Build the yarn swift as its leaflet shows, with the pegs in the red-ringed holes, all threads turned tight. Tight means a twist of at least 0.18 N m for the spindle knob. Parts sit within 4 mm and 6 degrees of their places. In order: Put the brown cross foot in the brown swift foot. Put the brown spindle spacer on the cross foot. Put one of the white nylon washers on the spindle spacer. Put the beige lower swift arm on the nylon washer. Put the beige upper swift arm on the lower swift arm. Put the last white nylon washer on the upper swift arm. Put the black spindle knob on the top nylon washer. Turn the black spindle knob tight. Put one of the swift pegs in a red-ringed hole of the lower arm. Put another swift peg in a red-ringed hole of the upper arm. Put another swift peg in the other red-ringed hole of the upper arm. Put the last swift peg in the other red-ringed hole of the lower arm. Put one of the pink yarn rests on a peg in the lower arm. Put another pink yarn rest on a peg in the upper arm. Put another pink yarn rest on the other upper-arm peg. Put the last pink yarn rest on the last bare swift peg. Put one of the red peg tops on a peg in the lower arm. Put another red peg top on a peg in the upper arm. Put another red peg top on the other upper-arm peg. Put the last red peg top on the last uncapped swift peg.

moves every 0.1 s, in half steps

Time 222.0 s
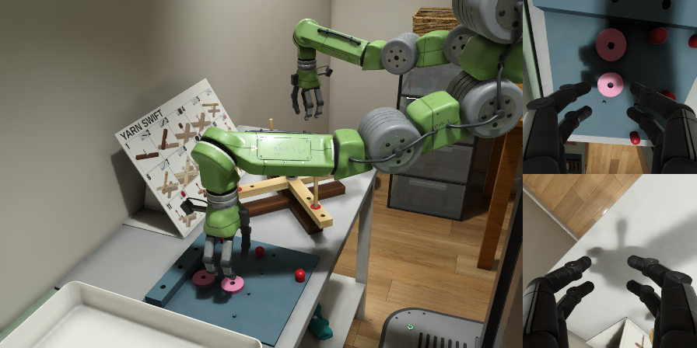C530 R532649608500600500542500409045t519470647i518530647m482530646r482470646e594591562 L478658435500600501533499594048t518532647i518468647m482468647r482532647e556595439

hold
L502498501
L502502501
L502516501
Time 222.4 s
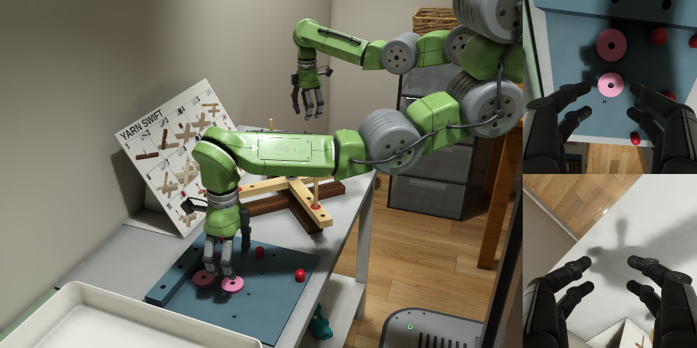C530 R532649608500600500542500409045t519470647i518530647m482530646r482470646e594591562 L478658435499600500533500594048t518532647i518468647m482468647r482532647e556595439

L502534501
L504548501
L504552501500500500500
L502546501
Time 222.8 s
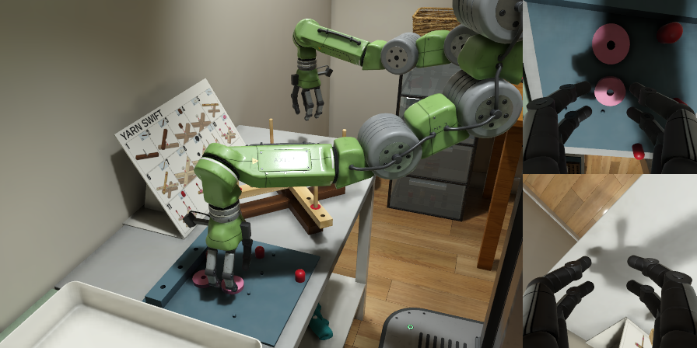C530 R532649608500600500542500409045t519470647i518530647m482530646r482470646e594591562 L478667435500600500533500594048t518532647i518468647m482468647r482532647e556598439

L502534501
L503518499
L503506499
hold
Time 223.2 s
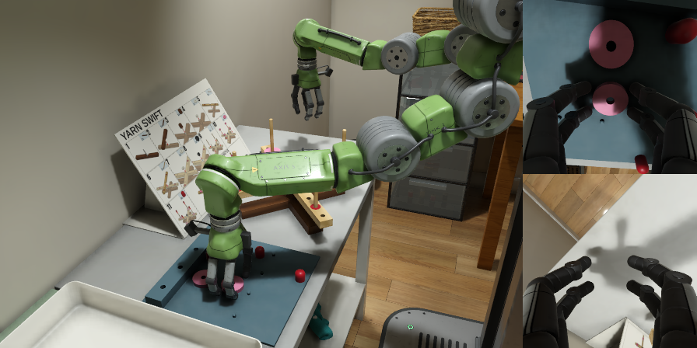C530 R532649608500600500542500409045t519470647i518530647m482530646r482470646e594591562 L478672435500600500533500594048t518532647i518469647m482468647r482532646e555599439

Li500499500
Lt500497500i500503500m500503500r500497500
Lt500492500i500508500m500508500r500492500
Lt500488500i500512500m500512500r500488500
Lt500488500i500512500m500512500r500488500
